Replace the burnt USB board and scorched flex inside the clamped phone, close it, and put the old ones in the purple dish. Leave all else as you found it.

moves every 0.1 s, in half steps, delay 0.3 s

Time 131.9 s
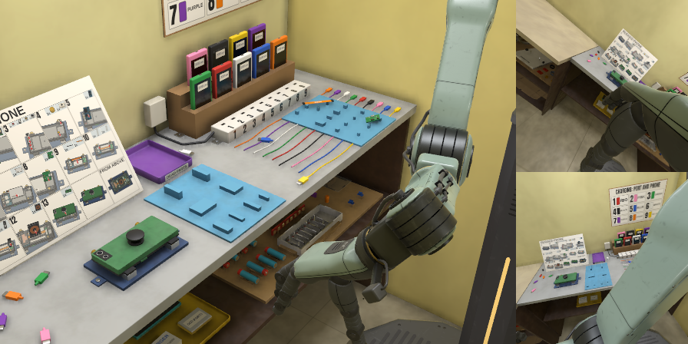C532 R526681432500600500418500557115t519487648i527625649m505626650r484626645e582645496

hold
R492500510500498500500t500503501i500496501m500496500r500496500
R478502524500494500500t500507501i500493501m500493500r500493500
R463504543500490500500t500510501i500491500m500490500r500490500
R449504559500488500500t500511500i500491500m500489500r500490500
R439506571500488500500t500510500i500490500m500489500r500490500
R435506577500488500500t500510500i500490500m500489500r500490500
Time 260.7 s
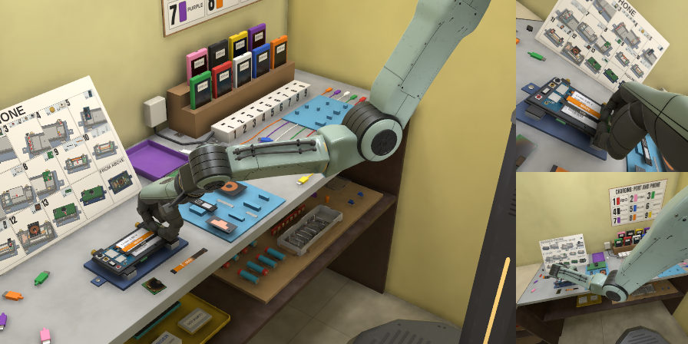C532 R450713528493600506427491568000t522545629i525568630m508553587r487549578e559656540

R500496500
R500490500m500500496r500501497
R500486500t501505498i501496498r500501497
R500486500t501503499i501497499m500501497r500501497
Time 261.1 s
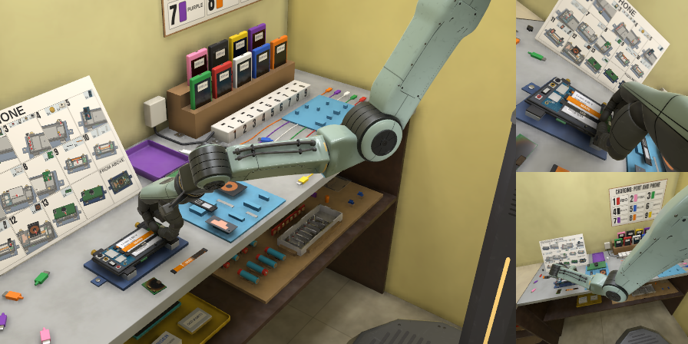C532 R450712528494600506427491568000t522545629i524568631m508553582r487549573e559656540

R500488500m500501500r500501499
R500492500m500500502r500500501
Rr500500502
hold
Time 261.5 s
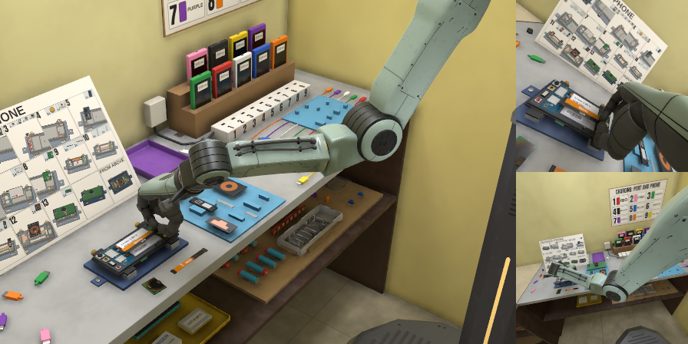C532 R450709528493600506427491568000t522545629i525567631m508553578r487550570e559656540

hold
R500504502498502502500i500498498m500500501r500500501
R500508504498504502500
hold
hold
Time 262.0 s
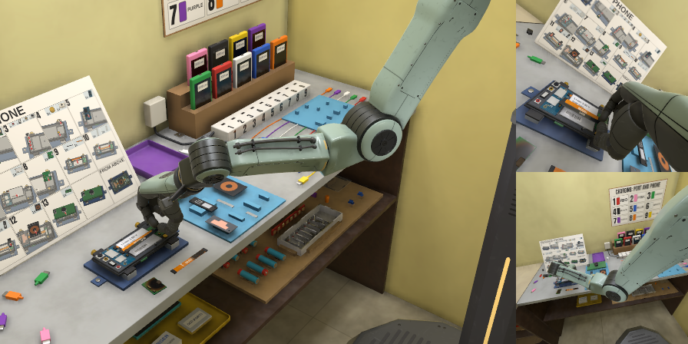C532 R450709528493600505427491568000t523545629i525567631m508553581r487550572e559656540

R500500500
hold
R500500500498500498500
R498500500494502490500
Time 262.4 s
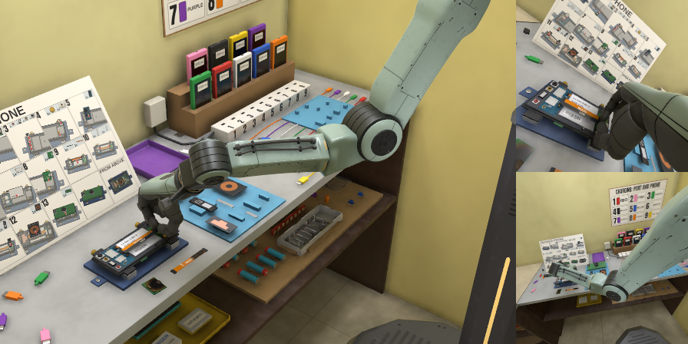C532 R450710529493600505428491569000t523545629i525568630m508553581r487550573e559656540

R496500498490504482500
R496500498492502488500
R500500500496500496500
hold
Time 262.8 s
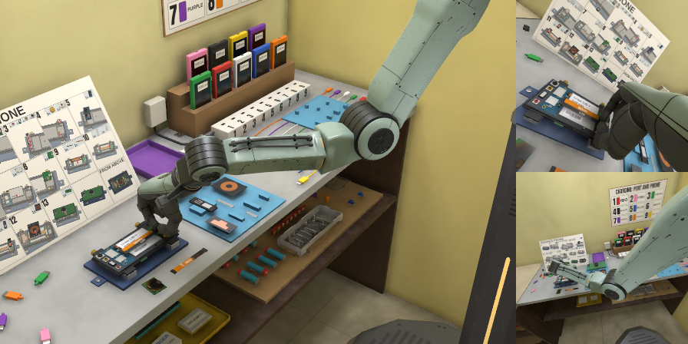C532 R450710528500600501429499570000t523545629i525568630m508553581r487550573e556654539

hold
R500504500502500500500
R500508500502498500500
R500510500
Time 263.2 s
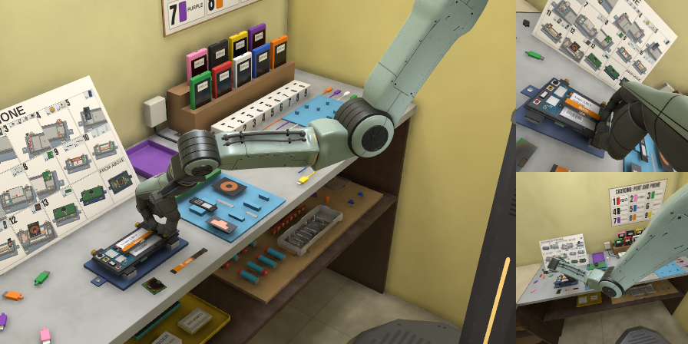C532 R450710528502600499429502570000t523545629i525568630m508553581r487550573e555654540

R500508500i500498499
Rt500501500i500499500
Rt500499500i500501500
R500494500
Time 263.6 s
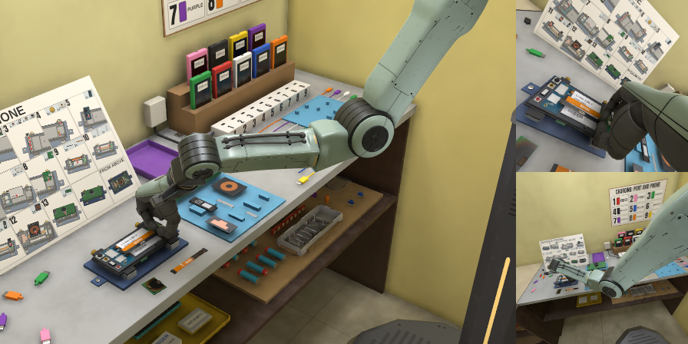C532 R450712528502600500428501570000t523545629i525567630m508553581r487550573e555654540

R498486500
R490488494502502504500t500497500i500503500m500500503r500499503
R478494488506502506500t500496499i500504500r500499505
R468498480508500508500m500501504r500499505
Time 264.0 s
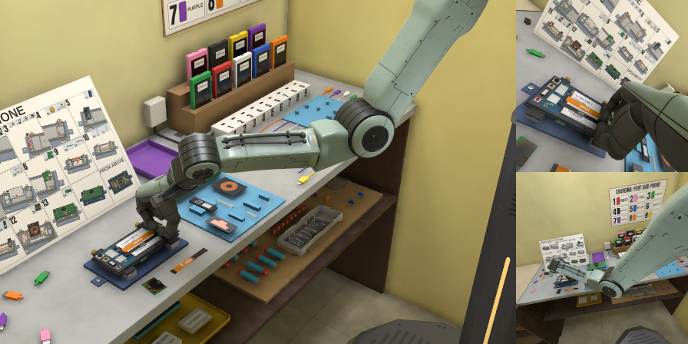C532 R450711528502600500428501570000t523545629i525568630m508553581r487550573e555654540

R464498476508502508500i499502500m500500505r500500504
R468498480506502508500t500499500r500500502
R476496486504500508500m500499503
R488498492502500506500
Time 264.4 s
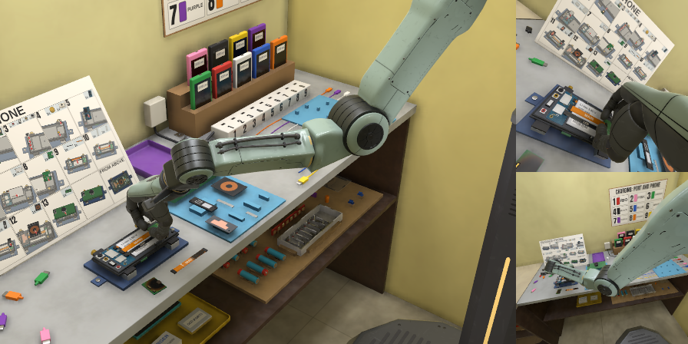C532 R443710524496600505429494571003t522541628i524572630m508553586r487549578e550650535

hold
hold
R508492506500498500500t500502500i500499500
R518484512t500502499i500498499
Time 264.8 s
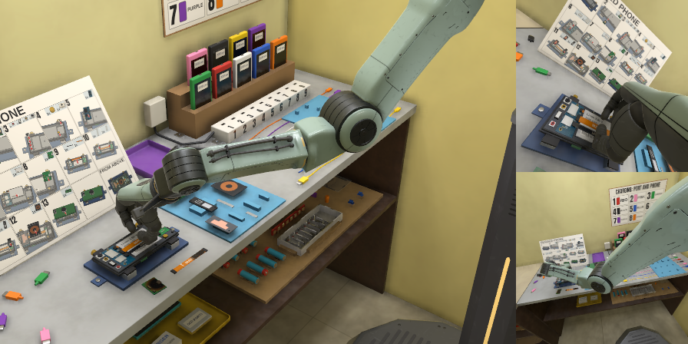C532 R440710523493599507430490571003t522540629i524573630m508552589r487549579e547647533

R534486520498494498500t501508496i502492496m500500498r500500498
R544496523498492498500t500501500i500498500m500500501r500500501
R538510519t501505498i501496498m500500499r500500499
R524516514500498498500t499497502i499502502m500500501r500500501
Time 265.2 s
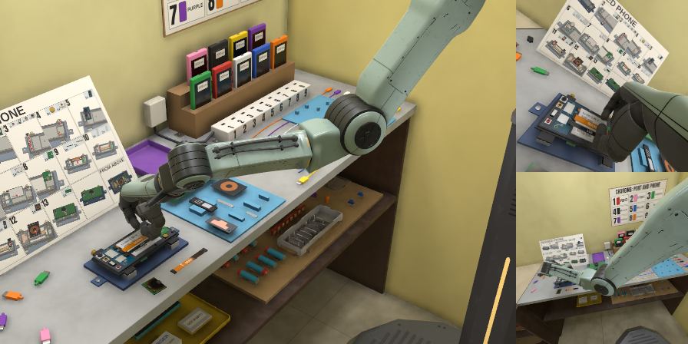C532 R443707524493599507429490570001t522542628i524571630m508552589r487549579e550649535

R510512506
Rt499497502
R500502500500500500500i500501501
hold
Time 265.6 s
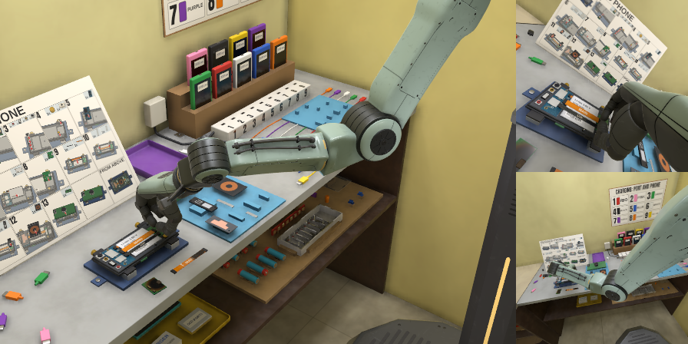C532 R450709528494600506426491567000t522544628i525569630m508552589r487549579e559656539

hold
R500504500500500502500
R500508500500500504500
R500512500
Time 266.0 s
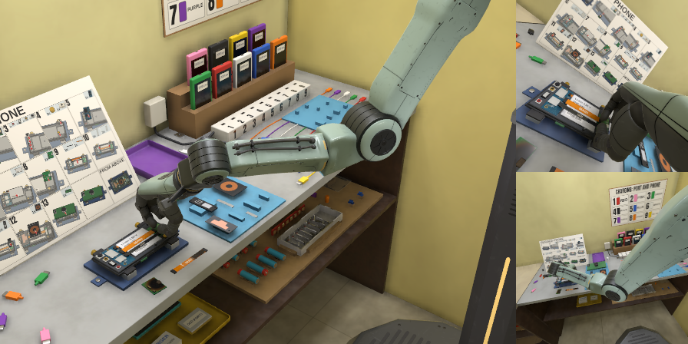C532 R450710528493600506426491567000t522543629i525569631m508552589r487549579e559656539

R500512500
R500508500
R500506500
R500506500
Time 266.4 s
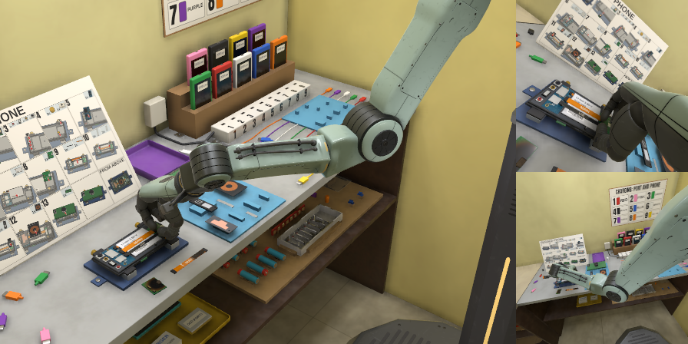C532 R450712528492599506427490567000t522543629i525569631m508552589r487549579e559656540

hold
hold
R500502500t500502500i500499500
Rt500505500i500496500
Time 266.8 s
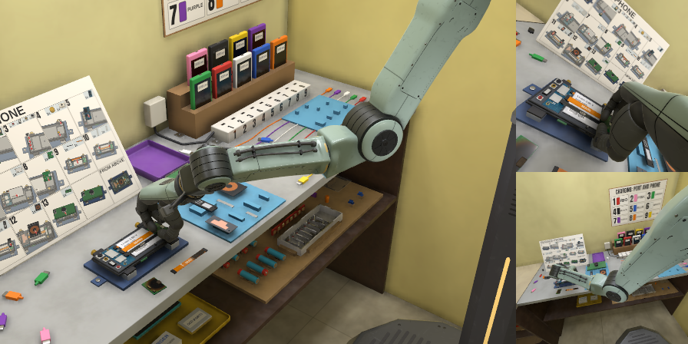C532 R450713528492599506427490567000t522543629i525569630m508552589r487549579e559656540

hold
Rt500504500i500496500
Rt500501499i500499499
Rt501503498i501497498m500500498r500500498
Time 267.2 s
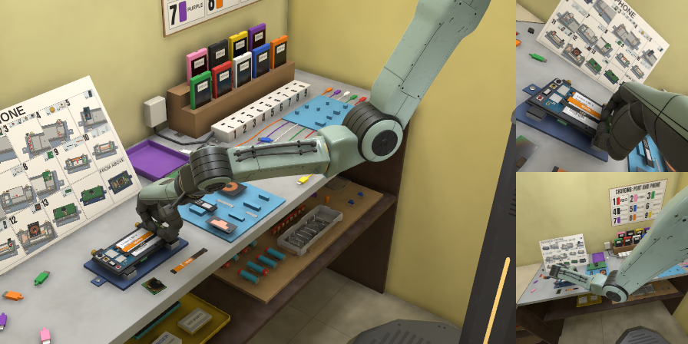C532 R449713528492599506427490567000t522545629i524568631m508552589r487549579e559656540

Rt501504497i501496497m500500496r500500496
hold
Rm500500496r500500497
R500498500m500500496r500500497
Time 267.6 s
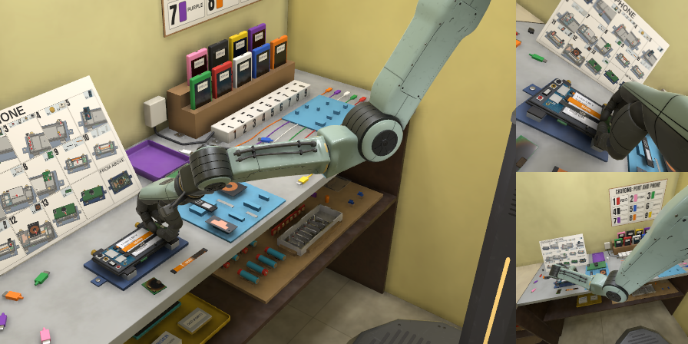C532 R450713528492599506427490567000t522546629i525568630m508552587r487549577e559656540

R500494500m500500496r500500497
R500490500m500500496r500501497
R500486500t500503498i500497499m500500496r500501497
R500484500t500502499i500498500m500501498
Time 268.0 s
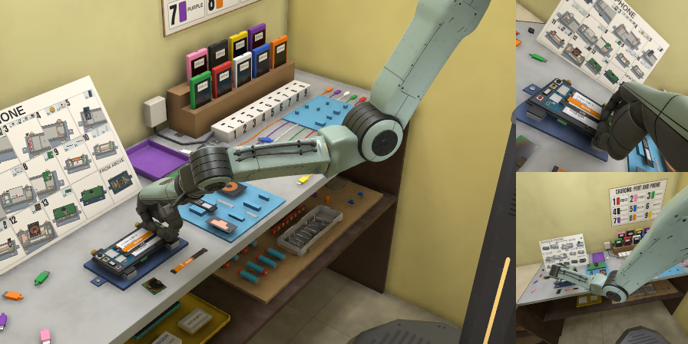C532 R450712528492599506427490567000t522546629i525568630m508552582r487549573e559656540

R500486500m500501501r500501500
Rm500500502r500500501
R500498500m500500502r500500502
hold
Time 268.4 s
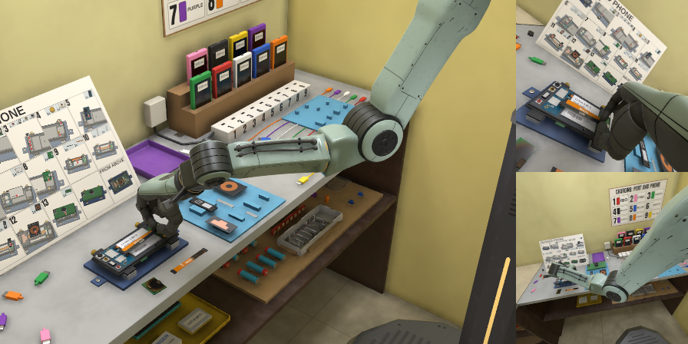C532 R450709528492599506427490567000t522545629i524568631m508553579r487550571e560656540

hold
R502500500500508500500
R502504500502518498500
R502506500504520498500
R502506500502516500500m500500501
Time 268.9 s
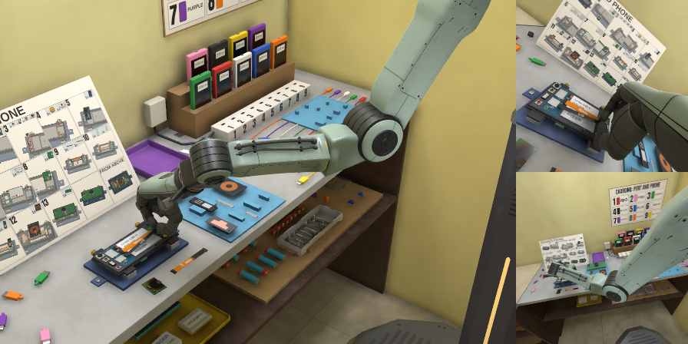C532 R450709528492599506428490569000t522545629i524568631m508553581r487550572e559656539

R502502500502510500500
hold
hold
hold
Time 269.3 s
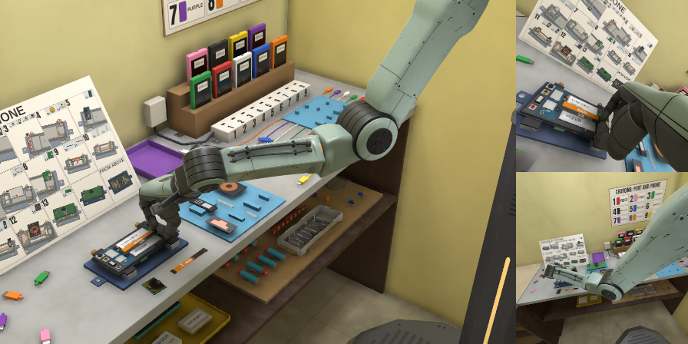C532 R450710528493599509437489577000t522545629i524568631m508553581r487550572e556654537

R498506502496500500500
R498512504494498502500
R500512504
R502508500
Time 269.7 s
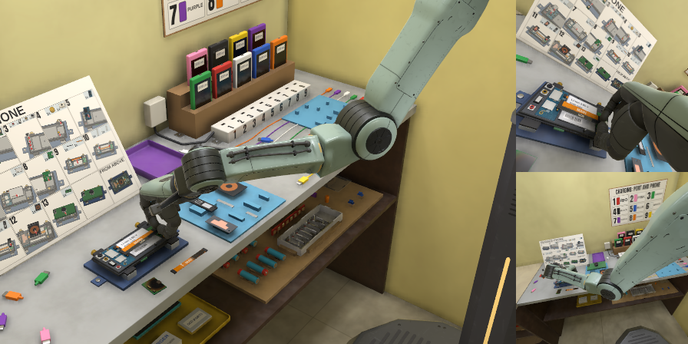C532 R450711528493599508437490577000t522545629i524568631m508553582r487550572e555653537

Rt500499500i500501500m500500503r500499503
R500502500t500497501i500503501m500499504r500499505
Rt500496501m500499504r500499504
Rt500497501m500500502
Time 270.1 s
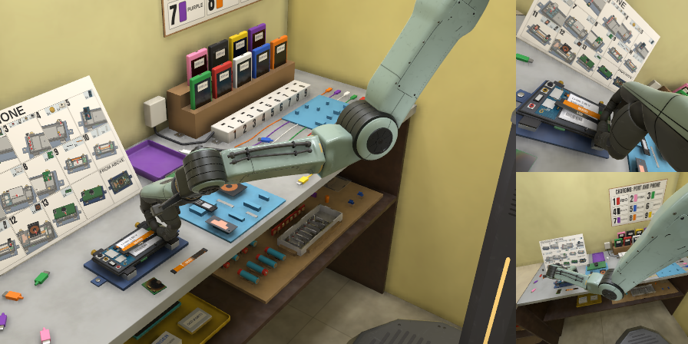C532 R450713528493600506437490577000t522547628i525566630m508553582r487550573e556654537

R502494500m500500501
R500488498t500497501i500501500
R488488494500498500500t500496500i499503499m500500501r500500501
R476494488500494500500t500497500m500500502r500500502
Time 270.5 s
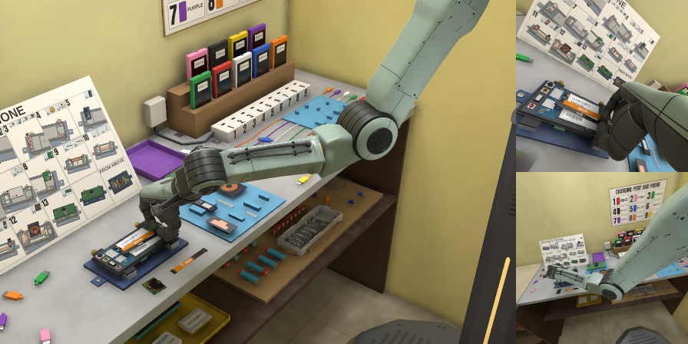C532 R450712528493600506437490577000t522544628i525569631m508552586r487549577e556654537

R466496482502492500500m499500503
R462496481502492498500
R464496480500492500500r500500501
R474498486500492500500
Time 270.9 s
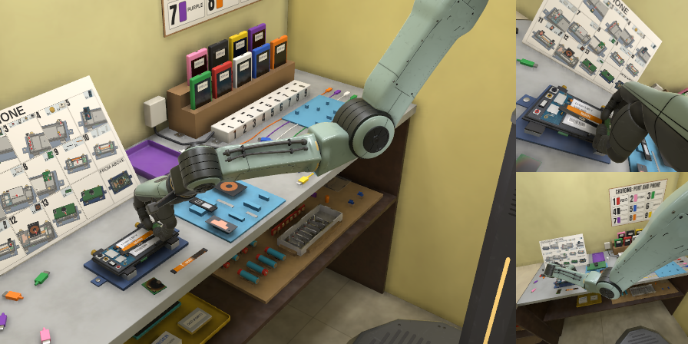C532 R446711526493599507434490574002t522541629i524572630m508552588r487549579e552651536

R488498492
R496498498
hold
hold
